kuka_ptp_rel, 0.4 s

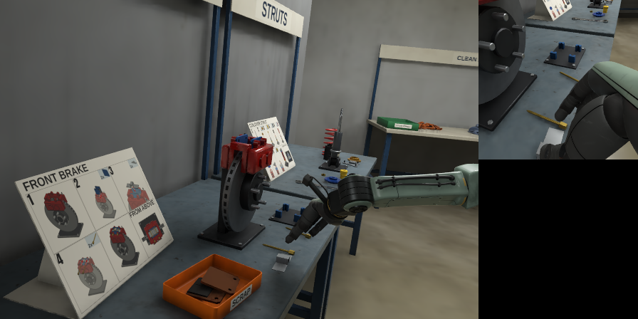R joints -45 -1 83 -50 -71 134, 520 209 813, 52 25 -82, 44 -90 0, 23, tips 19 27 149, 20 85 150, 8 52 89, -13 48 79. Torso joints 769. Base. Camera -88 1060 1241, 69 -69 -22, -69 -71 9

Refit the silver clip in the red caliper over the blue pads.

PTP_REL {A1 -0.10, A2 0.97, A3 -5.09, A4 -1.20, A5 2.57, A6 3.45}
GRIP(22.3)
